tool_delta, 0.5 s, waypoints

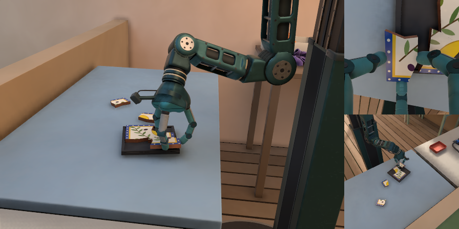R 9 409 798, 0 100 -1, 36 1 93, 49, tips 0 -33 152, 28 16 152, -28 16 152. Base. Camera 452, 1 39 92, 100 -3 0

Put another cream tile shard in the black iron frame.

R500499510501500500485t500505499i493495498m506496498
